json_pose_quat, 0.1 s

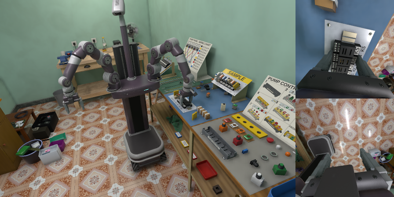R 240 -498 141, 0 0 -100, 0 -100 0, 94. L 365 327 26, -10 -4 -99, 0 -100 4, 71. Base. Camera 1386 -256 776, -83 22 -51, 31 94 -10
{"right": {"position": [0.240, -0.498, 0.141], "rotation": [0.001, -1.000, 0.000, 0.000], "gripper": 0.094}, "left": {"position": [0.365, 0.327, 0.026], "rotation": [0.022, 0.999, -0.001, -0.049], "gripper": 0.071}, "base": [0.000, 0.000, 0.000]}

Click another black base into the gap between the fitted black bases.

{"right": {"position": [0.240, -0.497, 0.140], "rotation": [0.000, -1.000, 0.000, 0.000]}, "left": {"position": [0.364, 0.327, 0.017], "rotation": [0.022, 0.999, -0.001, -0.048], "gripper": 0.061}}
